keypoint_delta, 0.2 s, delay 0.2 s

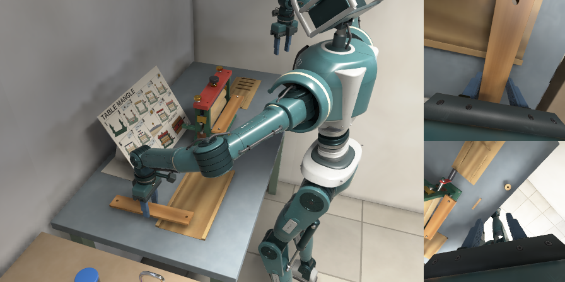R 298 645 1489, 0 100 0, 82 0 58, 50. L -205 927 849, 3 100 -8, -34 -7 -94, 52. Base. Camera 952, 0 61 80, 100 0 0

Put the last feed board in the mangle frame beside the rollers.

R500500500 L497427511506500511493499492 B500500500
